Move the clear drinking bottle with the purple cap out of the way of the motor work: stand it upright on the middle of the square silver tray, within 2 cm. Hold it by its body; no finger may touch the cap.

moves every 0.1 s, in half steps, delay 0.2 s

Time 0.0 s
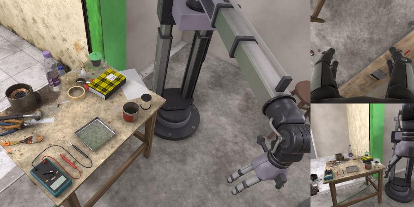C548 R593668325500600500599500515126t518426647i518574647m482574647r482426647e591607350

hold
R491500508498502500500t500505500i500495500m500495500r500505500
R476500523498506500500
R455500541496510499500
R439500554494512499500t500503500i500496500m500496500r500504500
R427500566492514499500t500503500i500496500m500496500r500504500
R420498572490516500500t500503500i500496500m500496500
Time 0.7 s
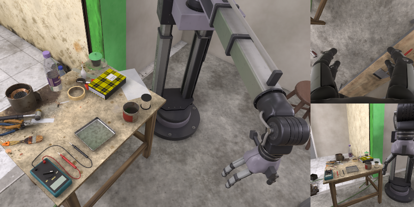C548 R585668332500600497600500509120t518432647i518568647m482568647r482432647e584607359

R416498574490518500500t500503500
R414498577492518501500t500507502i500488502m500488502r500512502
R414498577492518501500t500501500i500500499m500500499r500501500
R416498574490518502500t500506501i500490501m500490501r500510501
R414498577490518502500t500497499i500506499m500506499r500495499
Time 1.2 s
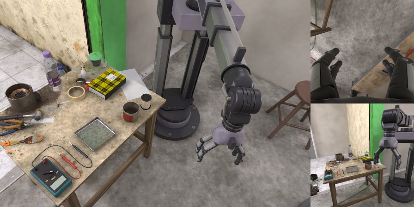C548 R564668351499599489600500494104t518438648i518558648m482558648r482441648e565607383

R414498577492518501500r500495499
R418498574492518501500
R416496574491518504500t500499499
R418496574491516504500
R414496577492518503500
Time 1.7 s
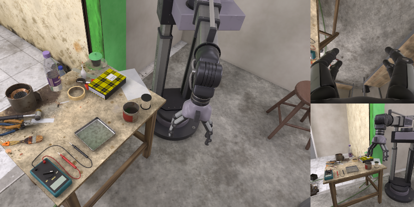C548 R542667370496598481597500478112t518436647i518564647m482564647r482436647e549607407

R416496574492518503500
R416496574492518503500
R416494576491518504500
R418494574491518506500
R416494574493518505500
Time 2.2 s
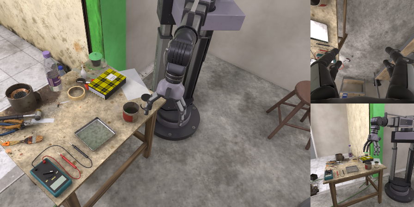C548 R522666388490596475593500464112t518436646i518564647m482564647r482436647e536607425

R414494577493518505500
R416494574493518505500
R420494574493518505500
R416494574493518505500
R416492576493518505500
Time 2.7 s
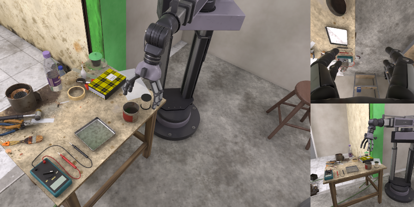C548 R498664409481593470586500448112t518436646i518564647m482564647r482436647e520607450

R416492574493518507500
R418492574493518507500
R416492574493518507500
R416492574493518507500
R416492574493518507500
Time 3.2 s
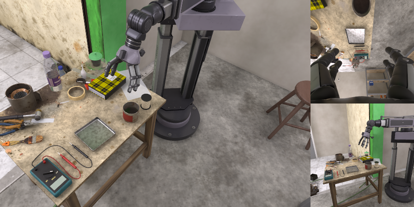C548 R478662427473591467577500436112t518436646i518564647m482564647r482436647e510607465

R416490576493518507500
R416490576495518507500
R416490574495518507500
R416490572496518509500
R418490572496518509500
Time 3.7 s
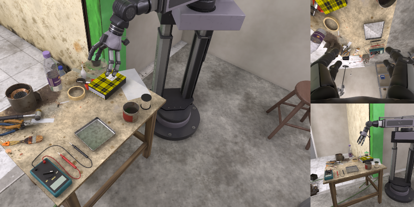C548 R455660447463587467566500425112t518436646i518564647m482564647r482436647e498607482

R416490574496520509500
R418490574494520509500
R418490574496518509500
R418490572496518509500
R414488575496518509500
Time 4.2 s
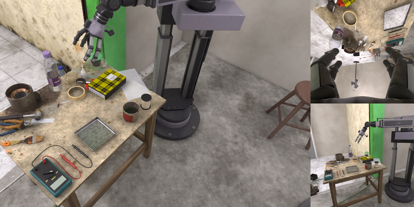C548 R431657468451582470552500415112t518436646i518564647m482564647r482436647e483607499

R418488572496518509500
R421488569498518509500
R432490561498516509500
R444490551499512506500
R461494533499510504500
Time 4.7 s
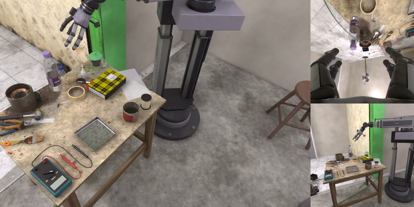C548 R412654485442577475540500408112t518436646i518564647m482564647r482436647e472607509

R477496518
R490498510
hold
hold
R500500500
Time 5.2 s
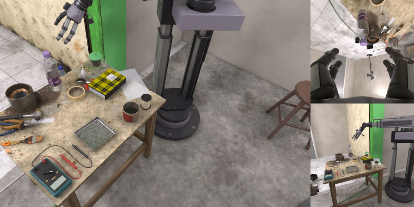C548 R404653492439576477534500406112t518436646i518564647m482564647r482436647e466607514

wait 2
R500504500
R500512500e502514498
R500524500e502526498
R500538498e500536498
R500548500e498544498
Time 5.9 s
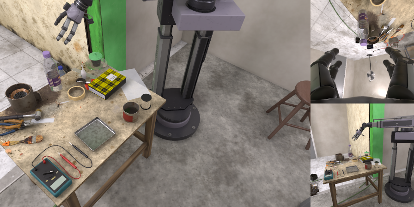C548 R404655492439576477534500406112t518436646i518564647m482564647r482436647e466609514

R500558500e495546497
R500556500e495546497
R500556500e497546496
R500556500499500504500e500546498
R500554500e500546498
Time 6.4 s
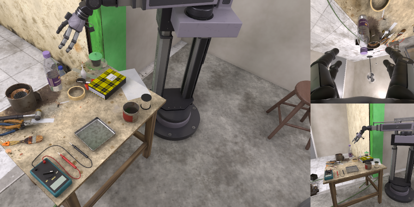C548 R404667492439576478534500406112t518436646i518564647m482564647r482436647e465621514

R500552500e500546500
R500552500e500544500
R500556500e498546498
R500554500e500546498
R500554500e500546500
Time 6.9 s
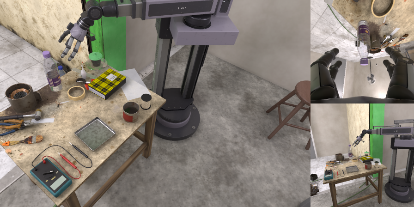C548 R404679492439576478534500406112t518436646i518564647m482564647r482436647e465634514

R500552500e500546500
R500554500e500546498
R500550500e502546500
R500542500e506546501
R500528500e506532501
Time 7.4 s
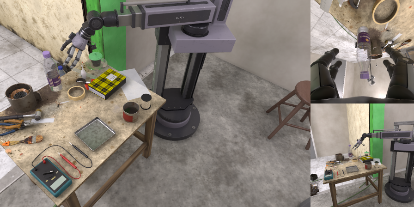C548 R404692492439576478534500406112t518436646i518564647m482564647r482436647e465646514

hold
R500500500
hold
hold
R482502491
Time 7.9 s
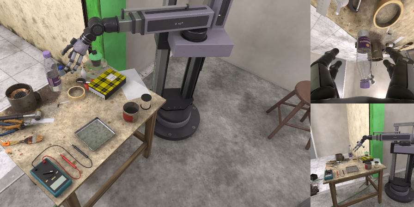C548 R404697492438575477534500406112t518436646i518564647m482564647r482436647e466650514

R462504481502502498500
R440508472503502495500
R431506468503500493500
R436506471
R447506477502500498500
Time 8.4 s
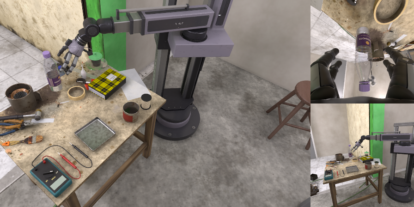C548 R395698487440577479534500406112t518436646i518564647m482564647r482436647e454650508

R461504485502500498500
R474502491500500498500
hold
R498500498
hold
